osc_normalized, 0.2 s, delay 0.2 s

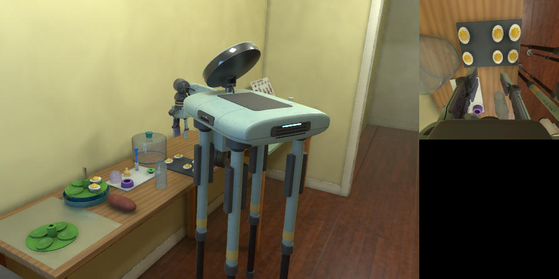R 493 62 198, 0 1 -100, -90 -43 0, 46. Base. Camera -1044 748 755, 83 -46 -33, -48 -88 3

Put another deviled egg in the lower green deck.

[0.025, -0.198, -0.183, 0.003, 0.000, -0.012, 0.23, 0.000, 0.000, 0.000]
